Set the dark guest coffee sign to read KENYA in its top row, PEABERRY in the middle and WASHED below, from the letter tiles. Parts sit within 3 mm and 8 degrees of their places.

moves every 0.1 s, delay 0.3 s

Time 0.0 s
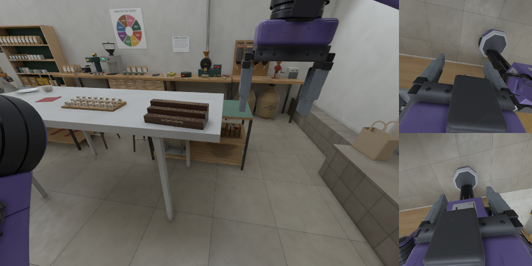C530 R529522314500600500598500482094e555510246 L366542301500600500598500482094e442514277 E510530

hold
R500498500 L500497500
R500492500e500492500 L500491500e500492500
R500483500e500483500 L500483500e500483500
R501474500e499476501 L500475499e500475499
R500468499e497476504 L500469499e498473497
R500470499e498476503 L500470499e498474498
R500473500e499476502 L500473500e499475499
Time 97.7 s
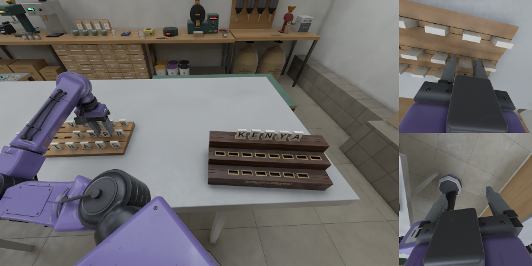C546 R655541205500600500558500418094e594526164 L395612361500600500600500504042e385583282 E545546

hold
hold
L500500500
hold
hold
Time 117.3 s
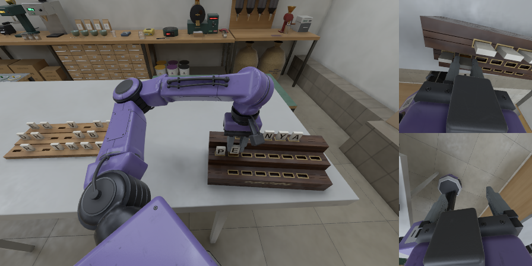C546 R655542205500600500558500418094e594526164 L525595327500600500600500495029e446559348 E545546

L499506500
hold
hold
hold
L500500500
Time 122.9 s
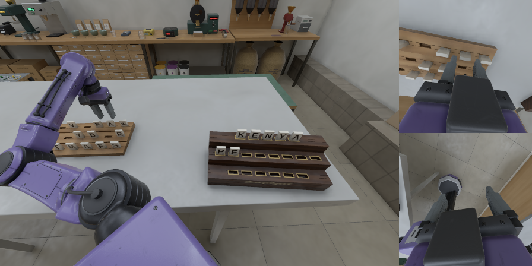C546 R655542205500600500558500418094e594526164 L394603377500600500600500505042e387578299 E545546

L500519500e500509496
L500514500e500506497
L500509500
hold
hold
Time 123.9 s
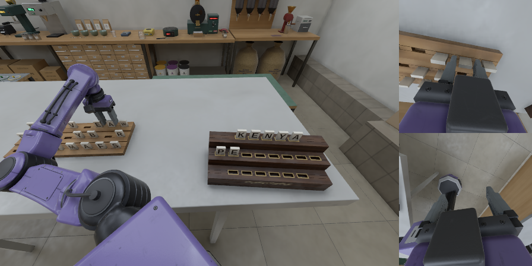C546 R655542205500600500558500418094e594527164 L394612377500600500600500505042e387582297 E545546

L500499500
L500493500
L501484500
L505469499
L512458496499501500500e498467503
Re500500500 L527456492e499463500
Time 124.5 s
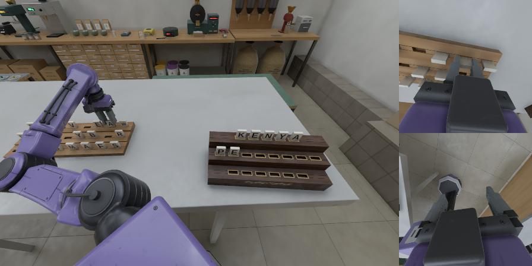C546 R655542205500600500558500418094e594527163 L394610376500600501600500505029e387582296 E545546

L542463488
L555477485500501500500
L561487483
L564494483500502499500
L564495482e504490509
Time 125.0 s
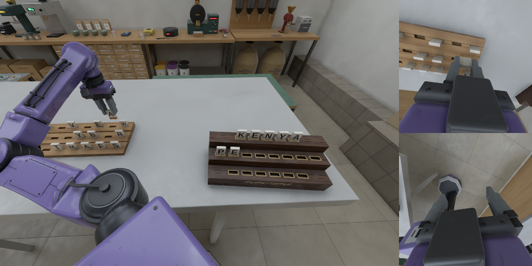C546 R655542205500600500558500418094e594527164 L404594374499600500600501504029e386569297 E545546

L565495482e506492515
L565494482
L565494482499501499500e511494526
L565494482e514496531
L565494482500501499500e518499536
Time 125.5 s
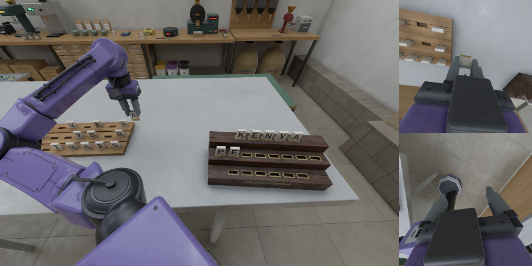C546 R655542205500600500558500418094e594527164 L433590366499600501600501502029e388563299 E545546

L565494482500501499500e522502540
L564494482e529509546
L564494482500501499500e538519553
L564493481e547525555
L564492480500502499500e554523551
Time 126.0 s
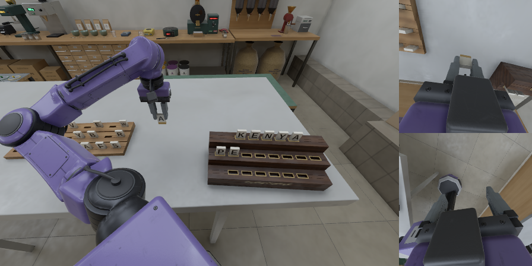C546 R655542205500600500558500418094e594527163 L462587358499600500600501501029e395561314 E545546

Re500500500 L562489477e557511545
L560484474500501500500e557495535
L557477472e554479527
L555474471e552471520
L555474471500501499500e550466513
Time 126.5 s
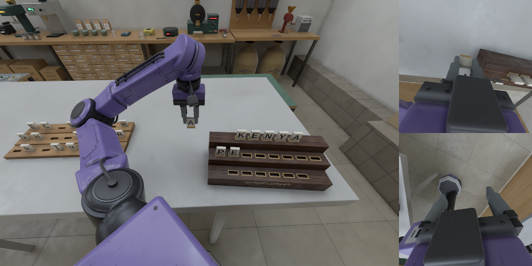C546 R655542205500600500558500418094e594527163 L491584348500600499600500499029e415569337 E545546

L555478472e550466508
L556489472e550471504
L556502472e548477501
L551520475500501499500e540487500
L543534479e530494500
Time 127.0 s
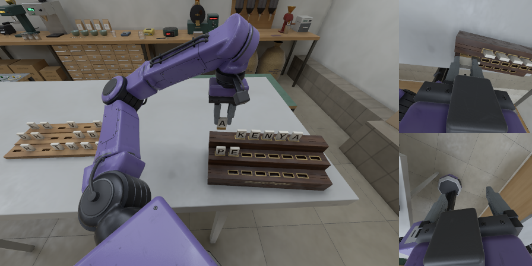C546 R655542205500600500558500418094e594527164 L516573336499600500600501497029e440557346 E545546

L529542487e516502501
L516542493499501498500e507511503
L506533498e500515504
L501522500
L500511501500501499500
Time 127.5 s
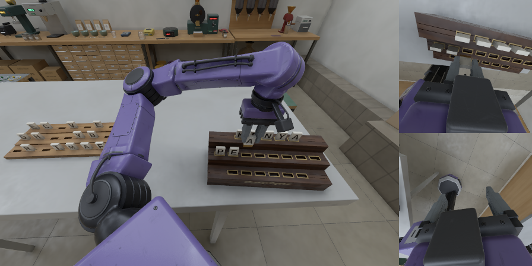C546 R655542205500600500558500418094e594527164 L535585326498600501600502496029e457550346 E545546

hold
hold
hold
hold
hold
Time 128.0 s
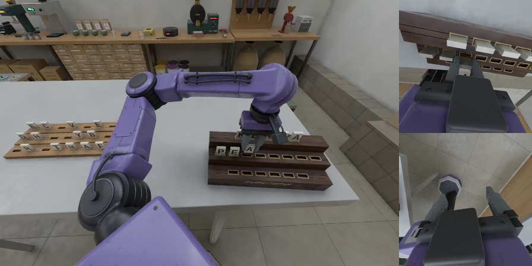C546 R655542205500600500558500418094e594526164 L537592326500600500600500495029e457554347 E545546

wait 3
L500501500
L500502500
L499504500
L499505500
L500506500
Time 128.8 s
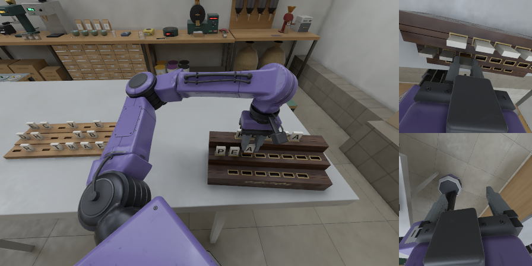C546 R655542205500600500558500418094e594526164 L537592326500600500600500495029e457554347 E545546

L500506500
L500506500
L500506500
L500506500
L500506500
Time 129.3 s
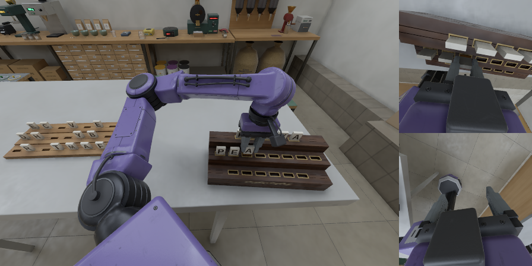C546 R655542205500600500558500418094e594526164 L537595326500600500600500495029e457555348 E545546

L500505500
hold
hold
hold
L500500500
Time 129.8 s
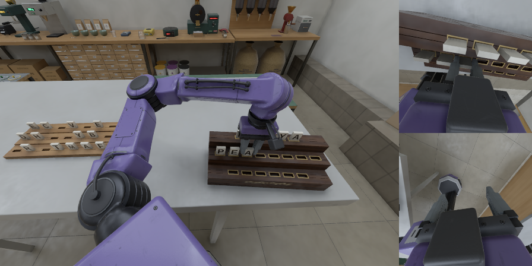C546 R655542205500600500558500418094e594526164 L537597326500600500600500495029e457556348 E545546

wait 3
L500500500500500500510
L500501500500500500507
hold
L500496500
L499489500
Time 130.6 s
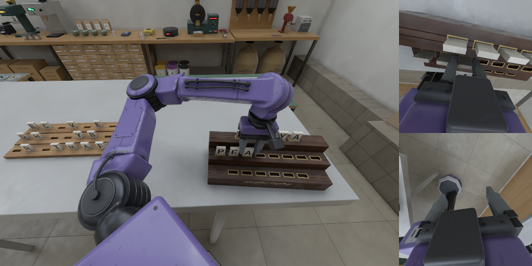C546 R655542205500600500558500418094e594526164 L537597326500600500600500495039e457556348 E545546

L498474501500499500500
L495460502500499500506e497480495
L486452506500499500500e490477493
L474453512e476476491
L461464519500499500500
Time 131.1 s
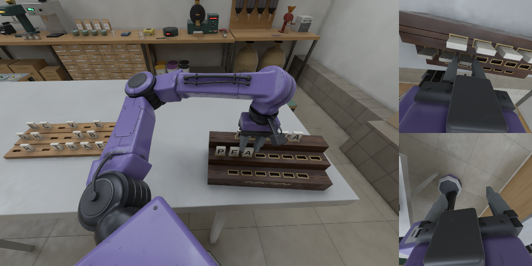C546 R655542205500600500558500418094e594526164 L536592326500600500600500495036e457554347 E545546

L451478525
L445496528e446507492
L444510528500499501500
L446521527
L448528525500499501500
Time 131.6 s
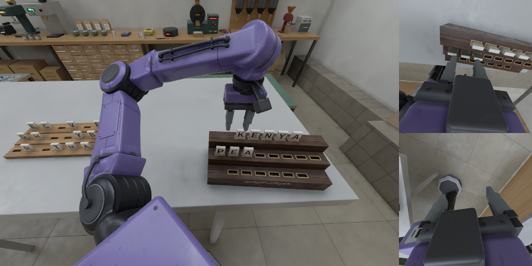C546 R655542205500600500558500418094e594526164 L522575333501600500600499497042e445546344 E545546

L448529525500499501500
L447527526
L445522526500499501500
L443517524500499501500
L441513521
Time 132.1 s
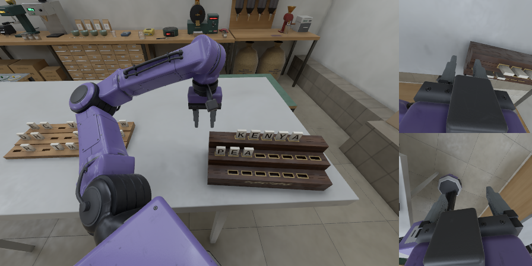C546 R655542205500600500558500418094e594527164 L498585345501600500600499498042e421558339 E545546

L439511518500499501500e467531469
L438510513e466524463
L436510509e467515458
L436509506501499502500e469508455
L435509504e472505453
